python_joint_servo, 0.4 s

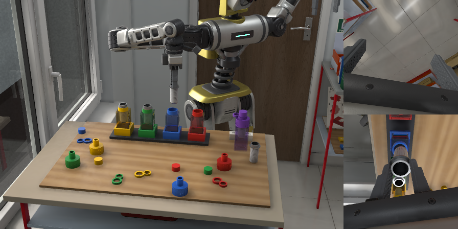R joints 87 106 -63 131 -73 107 -40, 236 -402 245, 0 0 -100, 93 -38 0, 30. L joints 9 138 25 104 -33 104 -151, 276 294 455, 0 0 -100, 0 100 0, 110. Torso joints 476. Base. Camera 1627 -1169 847, -80 43 -42, 48 88 0
right.servo_j([1.510, 1.851, -1.093, 2.290, -1.275, 1.867, -0.694])
right.gripper.move(0.030)
left.servo_j([0.164, 2.403, 0.444, 1.807, -0.579, 1.823, -2.640])
left.gripper.move(0.110)
torso.move(0.476)
base.move(0.000, 0.000, 0.000)

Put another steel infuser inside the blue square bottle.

right.servo_j([1.486, 1.905, -1.151, 2.319, -1.316, 1.799, -0.734])
right.gripper.move(0.026)
left.servo_j([0.164, 2.403, 0.444, 1.808, -0.579, 1.823, -2.639])
